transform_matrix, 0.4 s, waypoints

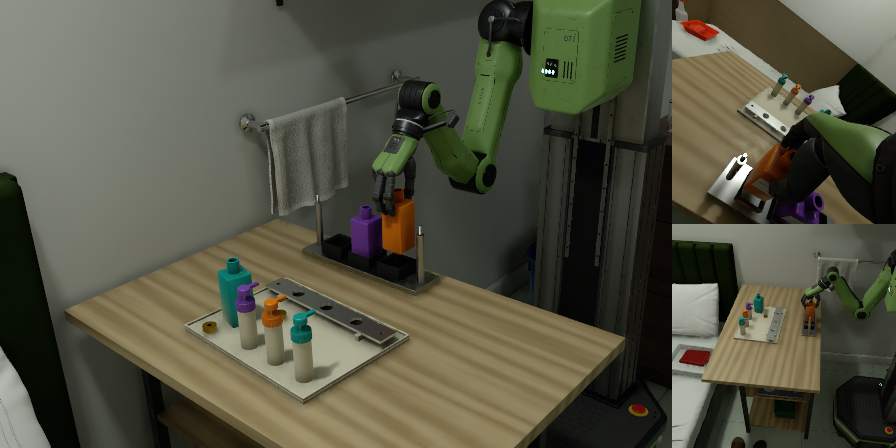R 493 -140 932, -3 2 -100, 100 3 -3, 44, tips 15 18 124, 24 77 125, 6 77 125, -10 43 55. Base. Camera 1579 774 1505, -65 -65 -40, -70 72 -5
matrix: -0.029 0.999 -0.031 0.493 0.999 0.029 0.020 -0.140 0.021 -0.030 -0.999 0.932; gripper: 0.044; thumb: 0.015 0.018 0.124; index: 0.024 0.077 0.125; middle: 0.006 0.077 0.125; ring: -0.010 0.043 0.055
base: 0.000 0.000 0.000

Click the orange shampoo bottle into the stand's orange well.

matrix: -0.020 0.999 -0.031 0.492 1.000 0.021 0.021 -0.143 0.021 -0.030 -0.999 0.927; gripper: 0.029; thumb: 0.018 0.051 0.114; index: 0.022 0.058 0.121; middle: 0.006 0.060 0.120; ring: -0.010 0.042 0.057
base: 0.000 0.000 0.002
